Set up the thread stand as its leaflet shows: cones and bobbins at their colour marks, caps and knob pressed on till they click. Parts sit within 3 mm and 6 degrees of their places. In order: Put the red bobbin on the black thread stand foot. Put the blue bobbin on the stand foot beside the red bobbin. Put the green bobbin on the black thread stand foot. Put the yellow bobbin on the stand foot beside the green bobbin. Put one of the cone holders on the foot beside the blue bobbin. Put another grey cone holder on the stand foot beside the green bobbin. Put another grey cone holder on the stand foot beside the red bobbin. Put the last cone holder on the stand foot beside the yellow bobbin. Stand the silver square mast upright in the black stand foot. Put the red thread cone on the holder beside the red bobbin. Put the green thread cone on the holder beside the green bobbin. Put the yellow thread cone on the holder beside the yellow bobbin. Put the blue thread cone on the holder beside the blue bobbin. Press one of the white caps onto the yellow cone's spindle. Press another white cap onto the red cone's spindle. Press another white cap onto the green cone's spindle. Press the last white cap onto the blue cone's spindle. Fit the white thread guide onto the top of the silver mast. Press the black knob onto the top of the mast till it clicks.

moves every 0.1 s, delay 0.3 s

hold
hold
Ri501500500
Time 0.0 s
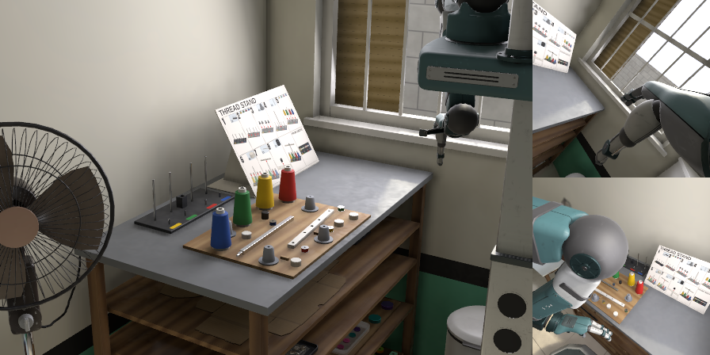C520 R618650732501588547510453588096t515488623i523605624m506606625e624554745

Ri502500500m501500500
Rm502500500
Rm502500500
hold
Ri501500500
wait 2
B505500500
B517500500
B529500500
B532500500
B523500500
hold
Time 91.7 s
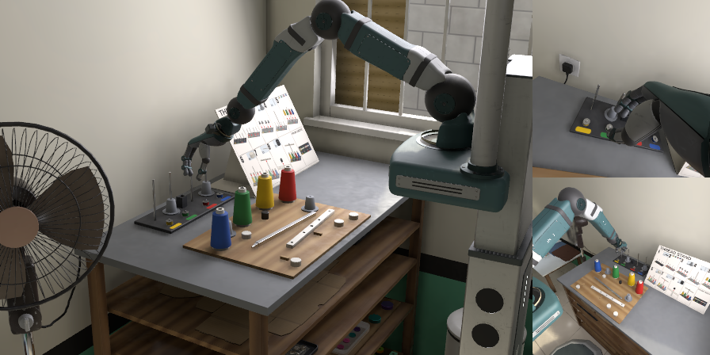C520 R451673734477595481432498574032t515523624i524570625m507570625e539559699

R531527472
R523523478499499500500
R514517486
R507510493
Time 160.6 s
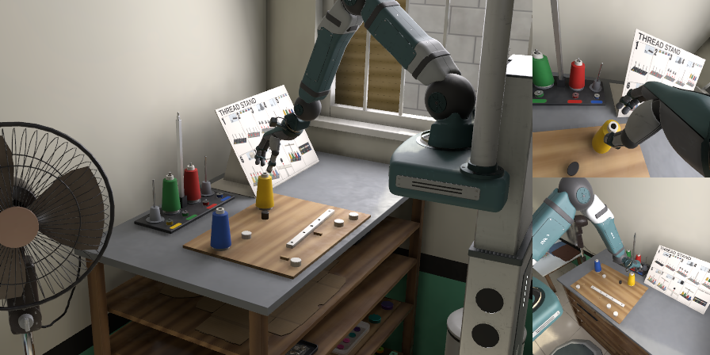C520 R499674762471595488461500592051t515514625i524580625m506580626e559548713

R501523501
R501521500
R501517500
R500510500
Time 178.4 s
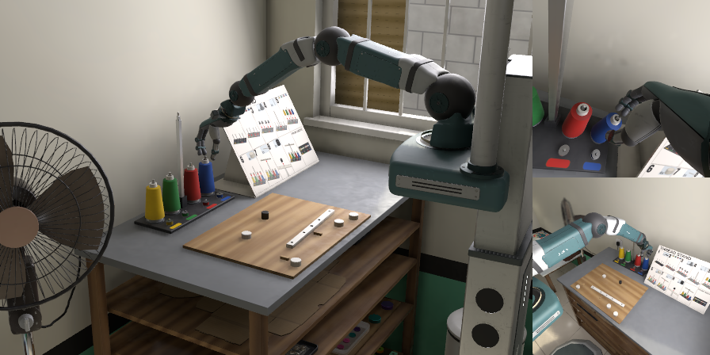C520 R456671783488599492436498577040t515520625i524575625m506574625e543580719

R519518450502492498500t500498500i500501500m500501500
R519519451502491498500i500501500m500501500
R519520452502491498500t499494501i500502501m500502501
R518520451502491499500
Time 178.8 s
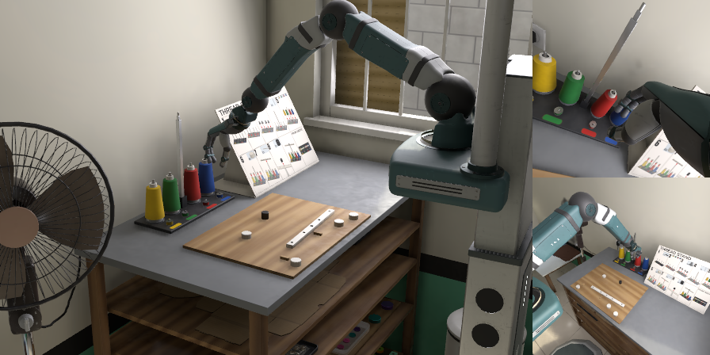C520 R465673762490599495428496569026t516528624i524569625m506569625e545562712

R518520451502491499500
R519520451502491498500
R519520451502490498500
R518520451502490499500
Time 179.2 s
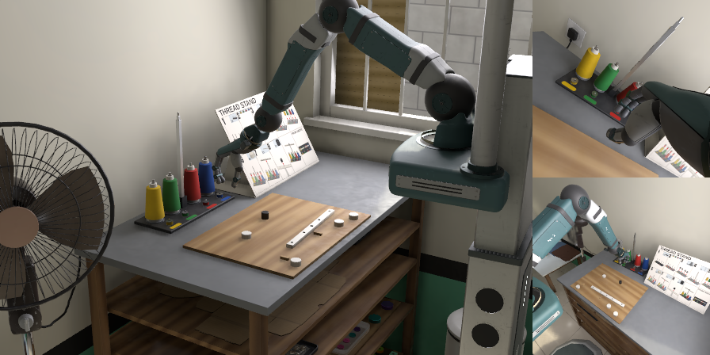C520 R473681742492600498419495559034t515522624i524572626m506572625e544557705

R518522452502490499500
R517522455502490499500
R513520466502492499500
R508516478501495499500
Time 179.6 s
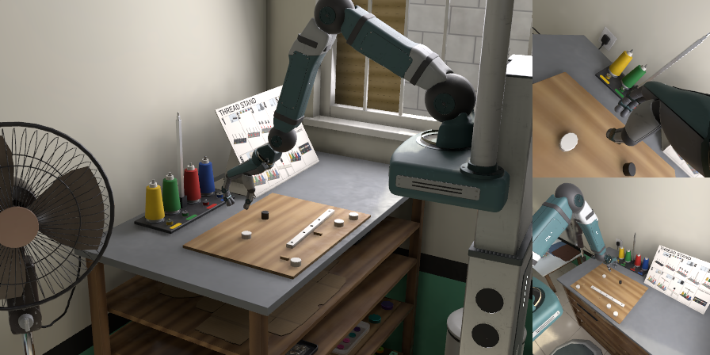C520 R482690722494600500411494546034t515522624i524572626m506572625e541556699

R503509489
hold
R500500499500500500500
hold
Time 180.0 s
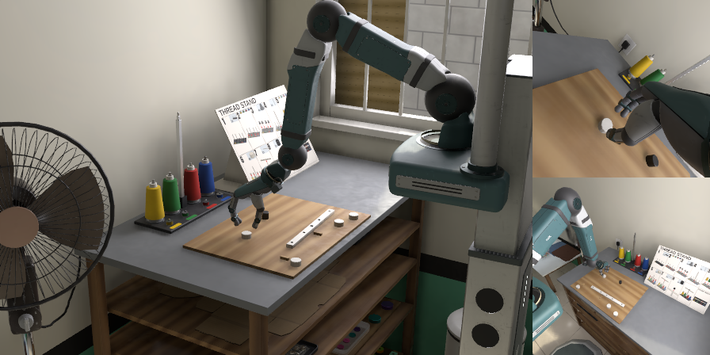C520 R487698710495600502407495537034t515522624i524572626m506572625e536560694

hold
R500506499
R500513499
R499516499
R499514499
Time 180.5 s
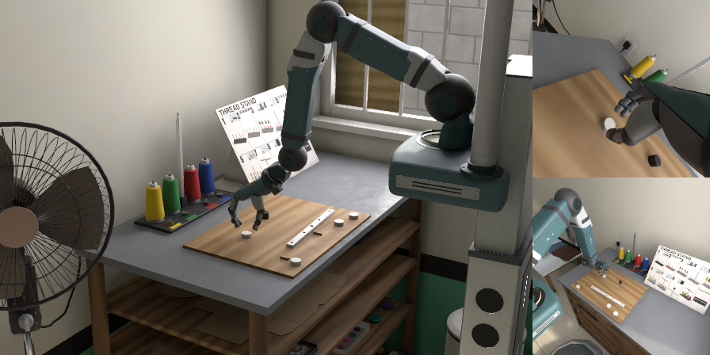C520 R487698709495600502407495536034t515522624i524572626m506572625e536561694

R500509499
R500503500
hold
Rt500506500i500494500m500495500
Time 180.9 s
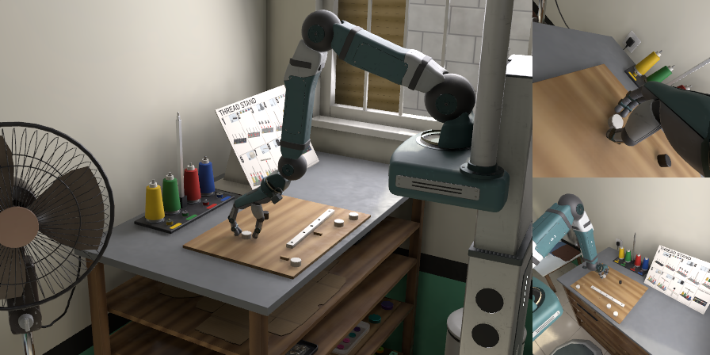C520 R487704708495600502407495536034t515522624i524572626m506572625e533566695

hold
Ri500494500m500494500
Rt500506500i500496500m500495500
Rt500506500
Rt501511497i500495498m500496498
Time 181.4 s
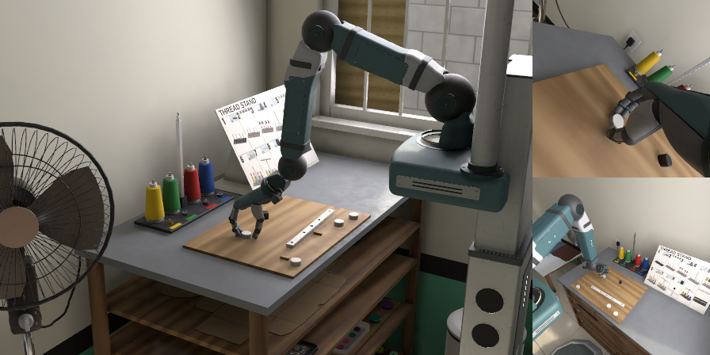C520 R487704708495600502407495536029t515523625i524567626m506568626e533567695

Rt502521494i499491497m500492496
Rt502523492i498490496m499490495
Rt502521493i498491497m499491496
Rt501520494
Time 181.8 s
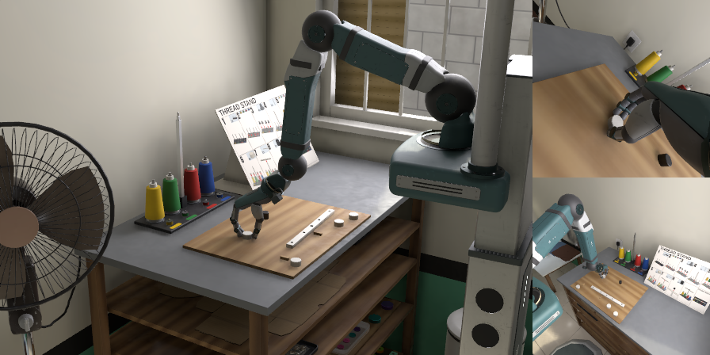C520 R487704708495600502407495536022t515526625i524563625m506564626e533567694

Rt501521494i499490497m500490497
hold
hold
R493494503t501518495i498491498m500492497
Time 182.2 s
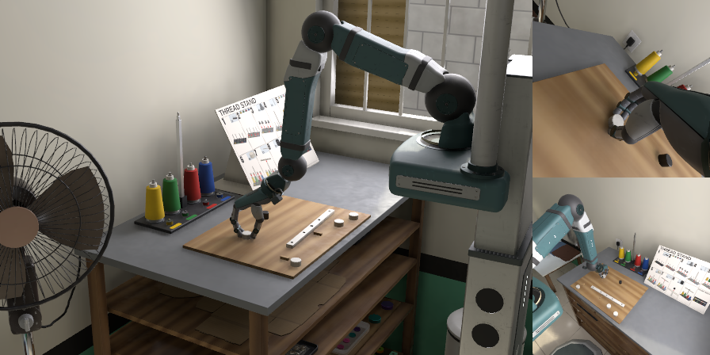C520 R487704708495600502407495536020t515528624i523562625m506563625e533567695

R485486506t501516496i498492498
R473479511t500514496i499493498m500493497
R463474516t500513497i499494498m500495498
R457473518t500512497
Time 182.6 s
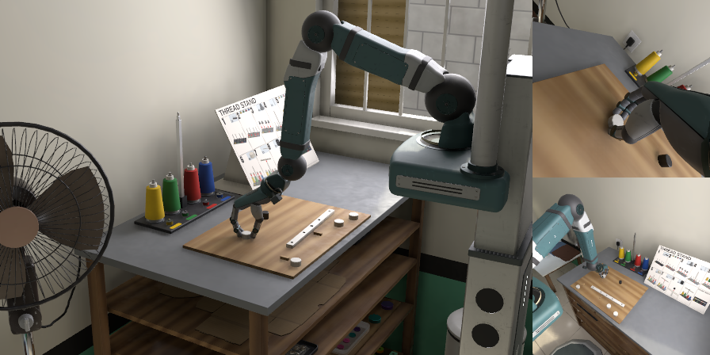C520 R486703709495600502407495536020t515528624i524562625m506563625e534566694

R454473519t500511498i499495499
R454474519t501510498m500495498
R454475519
R455476519t500509497i499496498m500496498
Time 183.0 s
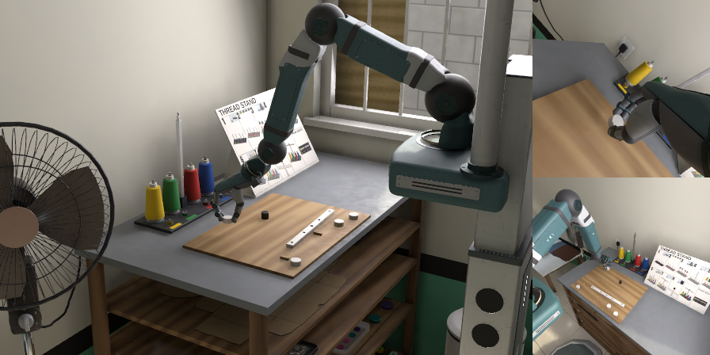C520 R471693715495600502407495536021t515527624i524562625m506564625e535562694

R454475519t500508498m500497499
R454475519i500497499
R454476519t501512497i499495499m500495498
R454477519t501517496i499492498m499492497
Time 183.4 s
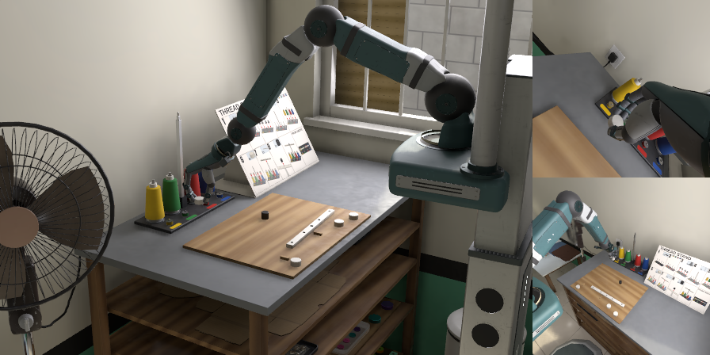C520 R451683723496600502407495536021t515527625i524562625m506563625e535564694

R456480518
R465487514
R476494510t501515496m500492497
R488498505t501513497i499493498m500493498
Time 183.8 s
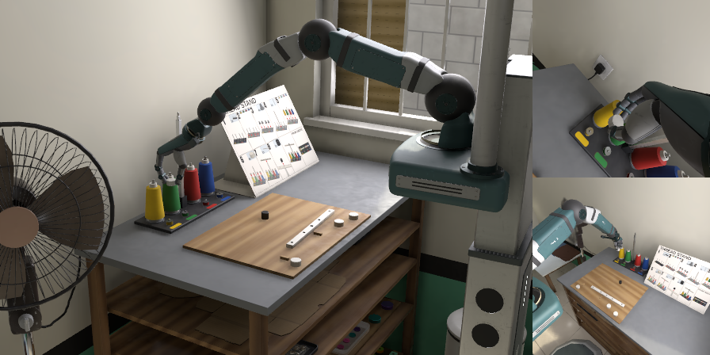C520 R432672731496600502407496537020t515527624i524562625m506564625e531573696

R496500502t501512497m500494498
Rt500511497i499494498
Rt500510498m500495498
Rt500509498i499495499
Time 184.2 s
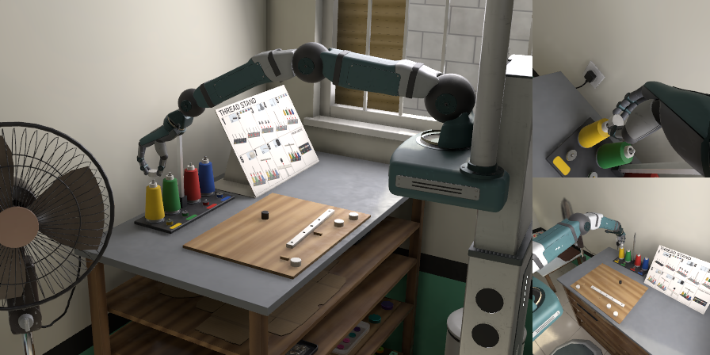C520 R421669736496600502407495537020t515528624i524562625m506564625e528586697

Ri499496499
hold
Rt501509498m500496498
Rt501512497i499494498m500494498
